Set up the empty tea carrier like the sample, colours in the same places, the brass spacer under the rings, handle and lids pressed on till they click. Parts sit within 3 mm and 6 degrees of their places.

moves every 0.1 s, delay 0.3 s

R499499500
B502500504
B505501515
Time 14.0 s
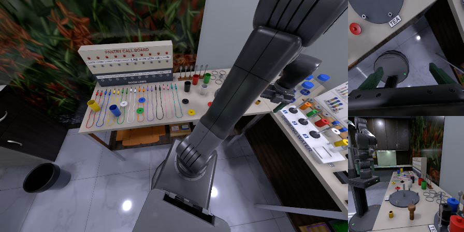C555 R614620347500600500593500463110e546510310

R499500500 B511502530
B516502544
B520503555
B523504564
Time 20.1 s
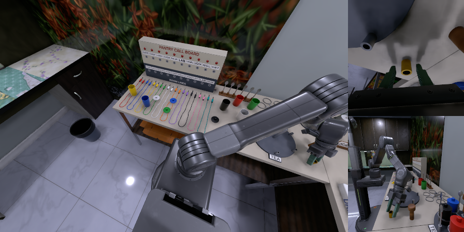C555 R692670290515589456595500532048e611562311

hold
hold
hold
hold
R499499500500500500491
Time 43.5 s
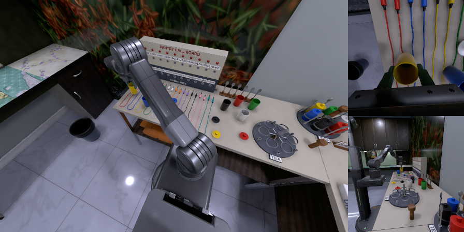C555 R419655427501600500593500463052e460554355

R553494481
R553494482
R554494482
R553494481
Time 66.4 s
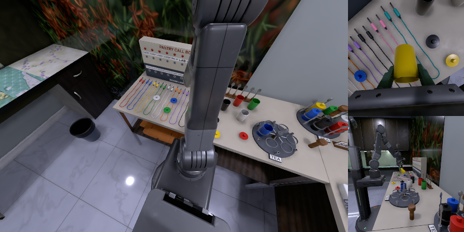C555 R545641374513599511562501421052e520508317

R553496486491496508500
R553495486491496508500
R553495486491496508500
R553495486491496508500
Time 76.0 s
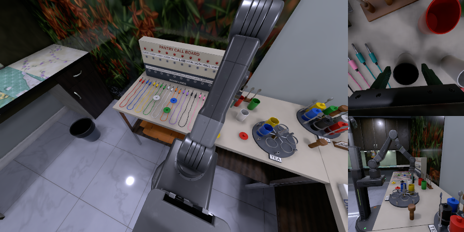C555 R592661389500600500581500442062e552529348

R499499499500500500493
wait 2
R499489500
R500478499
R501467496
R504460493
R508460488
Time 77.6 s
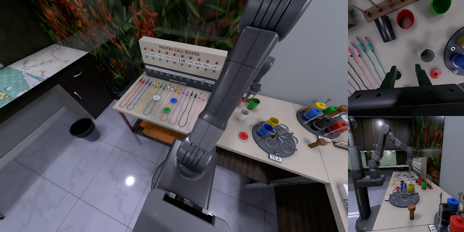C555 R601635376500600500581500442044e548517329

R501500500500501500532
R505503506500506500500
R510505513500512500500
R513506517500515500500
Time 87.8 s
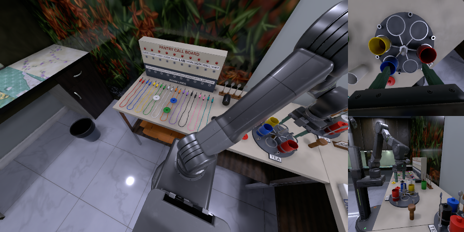C555 R649639327501600500544500410076e576524312

R471507545501488500500
R471507545501489500500
R471507545500489501500
R470507545500488501500
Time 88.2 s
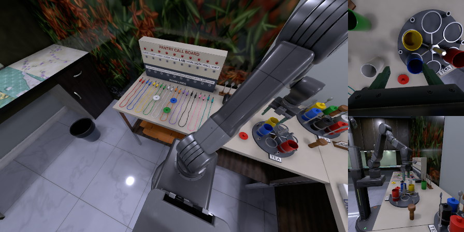C555 R637643347501600500559499419076e570524322

R471507545501488500500
R471506545501489500500
R471507544501489500500
R470507544500488500500
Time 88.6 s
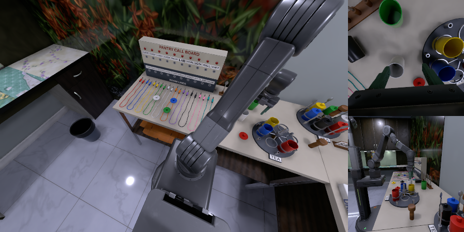C555 R624646366500600500572500431076e565525332

R471507544500488500500
R472507543501489500500
R475506539501490500500
R481504529500492501500
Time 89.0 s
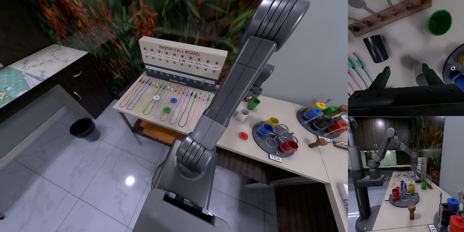C555 R612649386500600500583500444076e559528342

R487502518500495501500
R494501508501498500500
R498500502
hold
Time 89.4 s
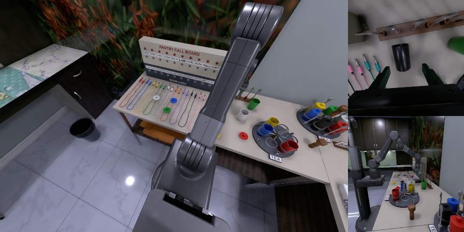C555 R602652403500600500591500457076e555533351

hold
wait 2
R500499498
hold
hold
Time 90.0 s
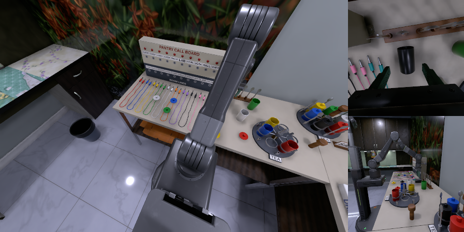C555 R600653405500600500591500459076e554533352

hold
R500508499
R500517498500499500500
R499524498
R499527499
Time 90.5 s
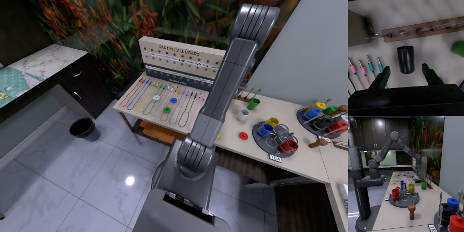C555 R600653405500600501591500459076e554533352

R499527499
R500524499
R500518499
R500512499
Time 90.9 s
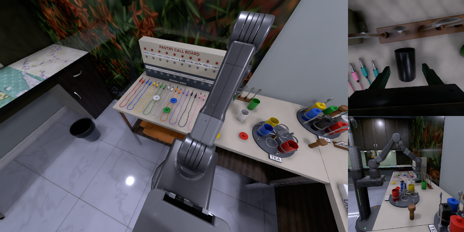C555 R600664404500600500592500460076e556538356

R499505500
hold
hold
R500499499500500500464
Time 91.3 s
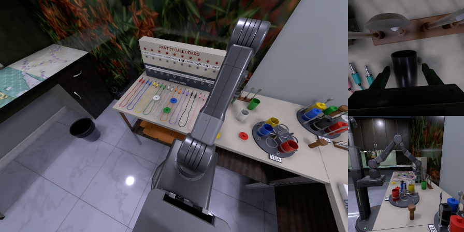C555 R601671404500600500592500460076e558543360

hold
hold
hold
hold
hold
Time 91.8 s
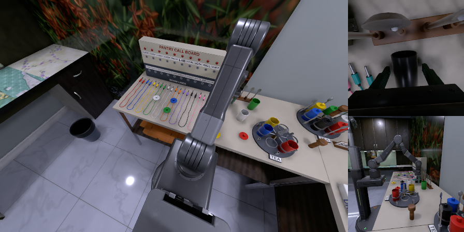C555 R601671404500600500592500460076e558543360

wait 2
R499496499500503500500
R499492499500507500500
R499491498500513500500
R498493497500517500500
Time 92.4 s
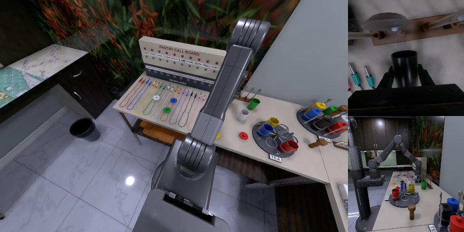C555 R601671404500600500591500459052e558543360

R497494496500519500500
R496495495500520500500
R495498494500519500500
R495499494500519500500
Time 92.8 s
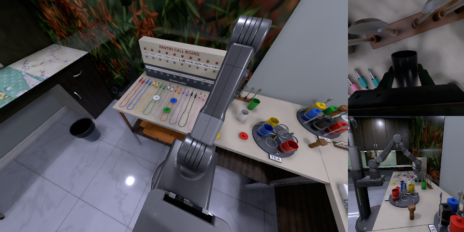C555 R600668404500600500581500441052e558541358

R495499494500519500500
R495499494500519500500
R495499494500520500500
R495499494500520500500
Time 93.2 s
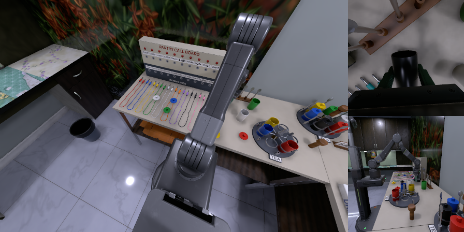C555 R598668401500600500560500420052e557539357

R495499493500519500500
R496499493500519500500
R496500494500519500500
R495501494500519500500
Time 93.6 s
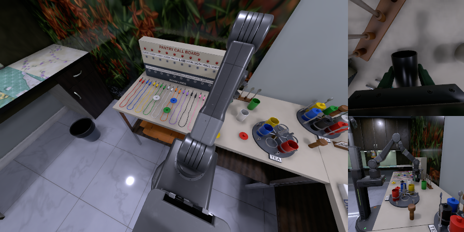C555 R596668399500600500534500406052e556538356

R496503496500519500500
R498505497500518500500
R499507498500514500500
R499507498500510499524
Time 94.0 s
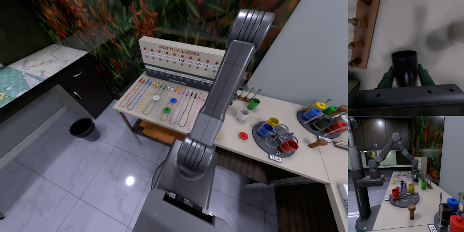C555 R595668397500600500505500400052e555537355

R499504499
R499501499500501500500
hold
hold
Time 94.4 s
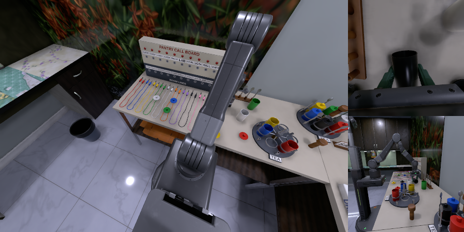C555 R594671396500600500486500401053e555538357

hold
R500499499501500508500
R500500499503500516500
R502500500503500519500
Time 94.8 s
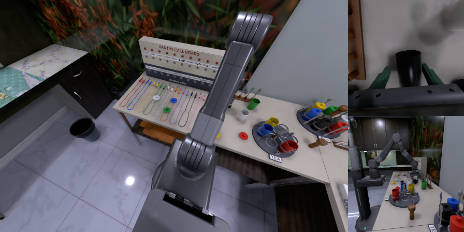C555 R594672396500600500486500401076e555538357

R501499500503500519500
R501499499503500519500
R501499498503500519500
R501498499503500520500
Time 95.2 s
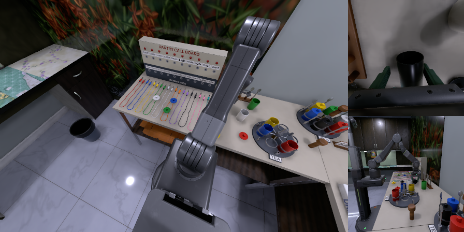C555 R595672396478598503486500401076e562541356

R500498499503500520500
R501498499503500519500
R501498499503500519500
R501497499502500519500
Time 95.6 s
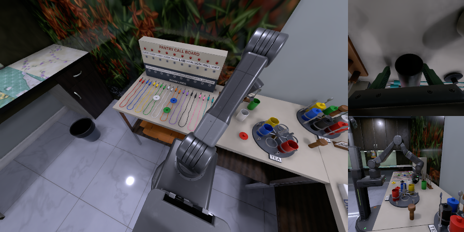C555 R595671396454589507486500401076e573548355

R501497499502500517500
R501498499502500511500
hold
hold
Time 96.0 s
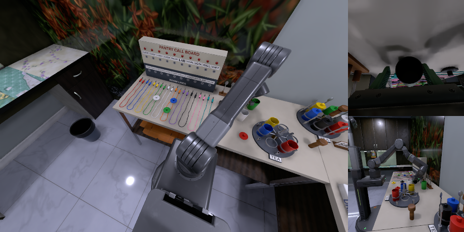C555 R596670396429569510486500401076e584559355

R498499500
hold
hold
R498499500
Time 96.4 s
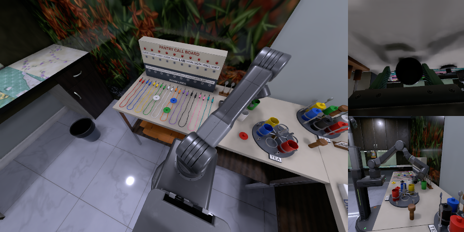C555 R596670396424564511486500401076e587563354

hold
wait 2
R499500496500499500500
R498501493500499500464
R498500494500499500500
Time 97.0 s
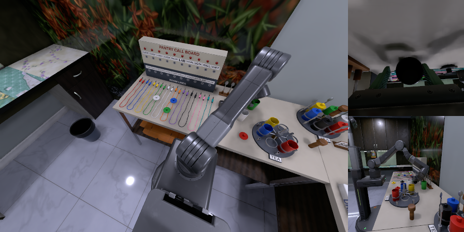C555 R596670396424564511486500401076e587563355

R499499497
hold
hold
hold
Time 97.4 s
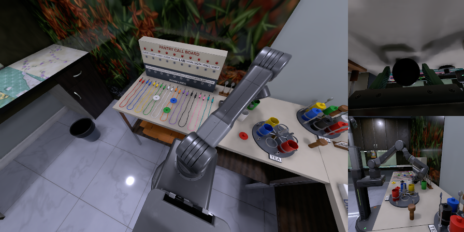C555 R596671394424564510487500401076e587563354

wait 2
R499490500500500499500
R499479498500501498500
R498472490499502492500
R498471481498504486500
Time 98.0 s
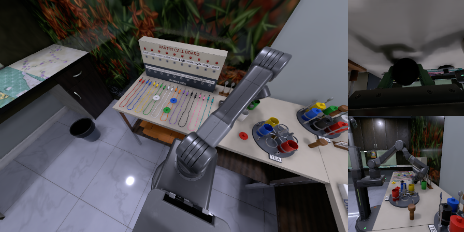C555 R596671394424564510487500401052e587563354

R497472475497506483500
R496475471496506483500
R497476469496506483500
R500477468496506482500
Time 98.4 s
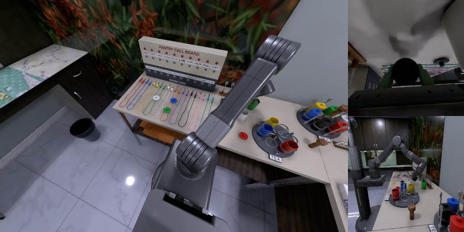C555 R596660390432573512484501401052e581549348

R505479466495505482500
R511482465494505483500
R516485465494506483500
R520486465494506483500
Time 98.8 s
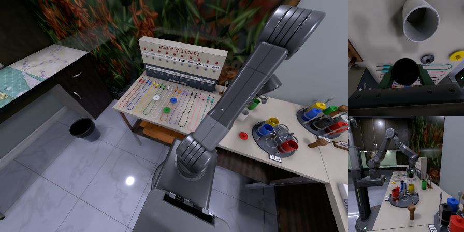C555 R595650377455588513474501403052e568529336

R523487465494506483500
R525489465493506483500
R527491466493506483500
R529492467492506483500
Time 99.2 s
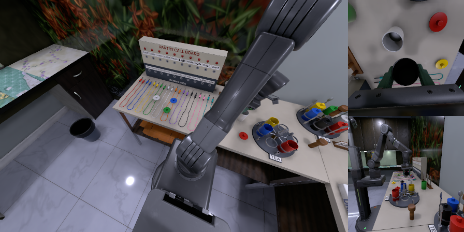C555 R602643362480598507466500406052e558519325

R529492467492506483500
R530493467491506483500
R531493467491506484500
R531493467491506484500
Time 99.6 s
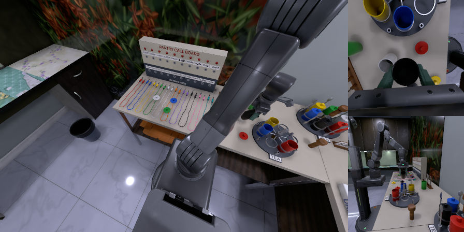C555 R614639347505600498458500409052e554515318

R531493467490507484500
R530493467490506484500
R530494467490506484500
R528496468490506485500
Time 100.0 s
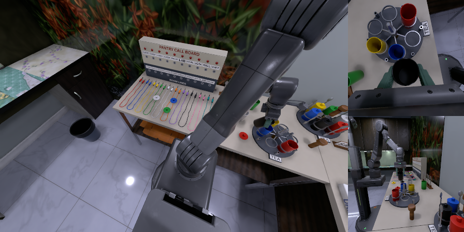C555 R627636333528595484450500413051e554514315

R522502475491505488500
R514506484494503491500
R507504492497502495500
hold
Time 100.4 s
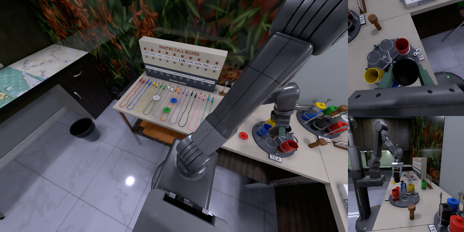C555 R640634319546583468442500418051e560516314

hold
hold
R499509499
R499519499
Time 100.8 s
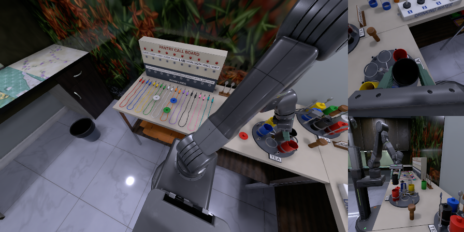C555 R644636315551577462440500420051e565518315

R499528500
R499531500
R499528500
R499522499
R499520499
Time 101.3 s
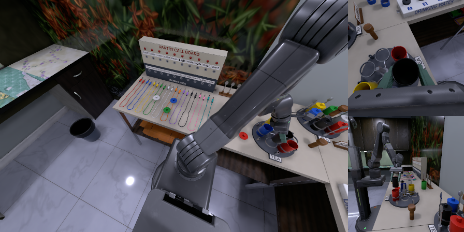C555 R644643315551577461440500420051e570522317

R498521500
R499517500
R499511500
R499505500
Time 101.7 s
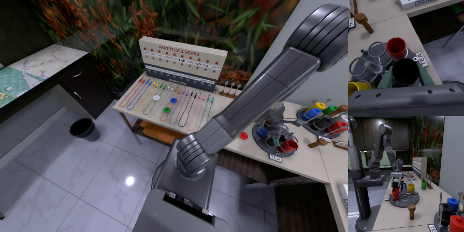C555 R644654314551577461440500420051e579528320

hold
hold
R499499500
hold
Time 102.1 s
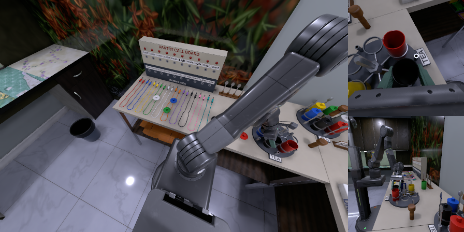C555 R644660315551577461440500420051e583532321

hold
hold
R499499500500500500512
hold
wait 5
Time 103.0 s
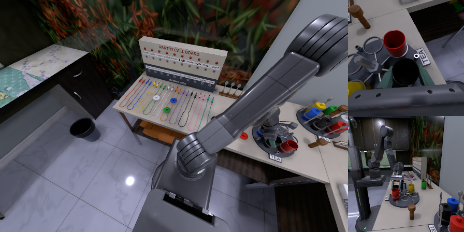C555 R644660315551577461440500420051e583532321

hold
R499489499
R499477499
R498466500
R499460502500498500512
R500464511502492503500
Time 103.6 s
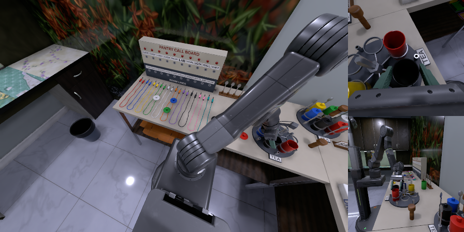C555 R644658315551577461440500420063e581531321

R500473522504487507500
R500484531504484508500
R500493537504483508500
R500500539504483509500
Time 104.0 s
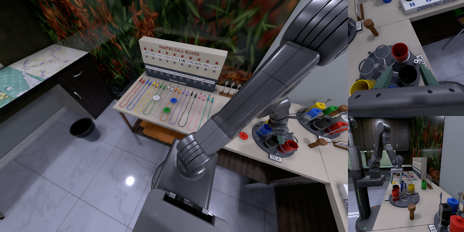C555 R644643317552578465444500417063e570521317

R500502539503483509500
R499503539502483509500
R499503538502483509500
R499502537502483510500
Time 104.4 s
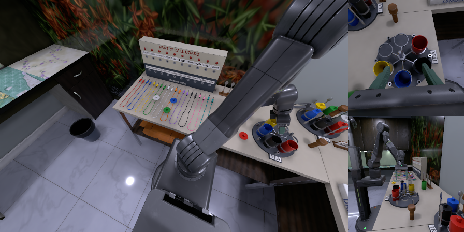C555 R645639332547586483466500406075e564519318

R498502537501483510500
R498502538500483510500
R498503537500483509500
R498503537499483509500
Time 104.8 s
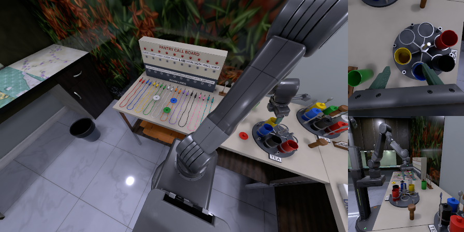C555 R645641349537593496491500400075e565521323

R498502536498483510500
R498501536498483510500
R498502535498484509500
R498502534497484509500
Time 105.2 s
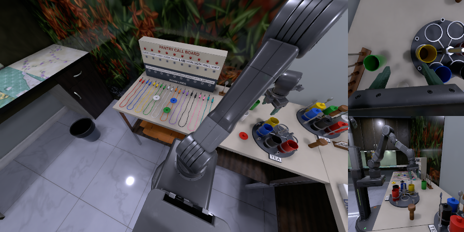C555 R644642365524597504516500401075e568526330

R498501533496484508500
R499501528497486507500
R499501521498490505500
R499500511499495502500
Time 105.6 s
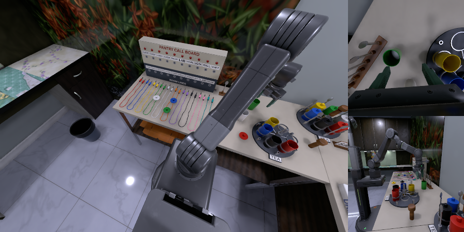C555 R644644381508600504540500408075e573534338

hold
R498498499500500500500
hold
R499499499
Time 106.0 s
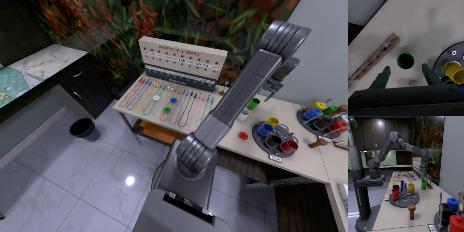C555 R644644390500600500554500416075e576541345

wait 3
R500499499
hold
R499499499
hold
